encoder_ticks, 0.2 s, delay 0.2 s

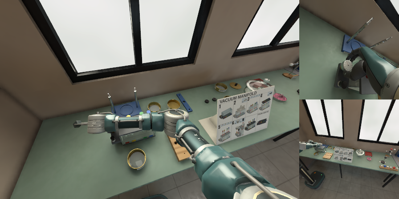R joints 59 5 -84 90 24 -94 91, 513 134 109, -4 0 -100, 98 -18 -4, 34, tips 15 21 124, 24 71 125, 6 70 125, -10 43 56, -22 42 50. Torso joints 780. Base. Head -12 46. Camera 133 -18 703, 68 -14 -72, -21 -98 0
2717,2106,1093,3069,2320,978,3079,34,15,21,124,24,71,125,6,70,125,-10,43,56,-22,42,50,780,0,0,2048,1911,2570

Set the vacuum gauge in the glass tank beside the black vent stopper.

2761,2120,1053,3072,2375,1048,2920,40,15,18,124,24,74,125,6,74,126,-10,43,56,-21,42,50,780,0,0,2048,1911,2570
